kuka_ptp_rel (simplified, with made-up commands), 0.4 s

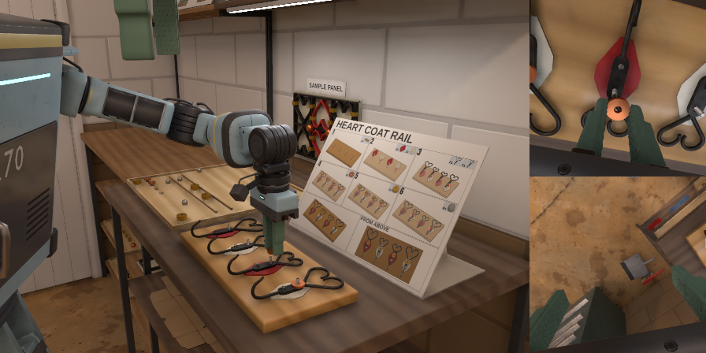R joints 147 57 -101 98 -60 113 -135, 380 -336 458, 0 0 -100, 0 100 0, 110. L joints 78 25 -75 86 68 -93 85, 495 117 64, 0 0 -100, -45 89 0, 22. Torso joints 502. Base. Camera 454 -714 457, 3 96 -29, 100 -4 -2

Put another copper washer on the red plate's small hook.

L: PTP_REL {A1 -0.39, A2 -0.62, A3 -0.18, A4 0.68, A5 -0.42, A6 -0.10, A7 1.24}
L: GRIP(13.7)
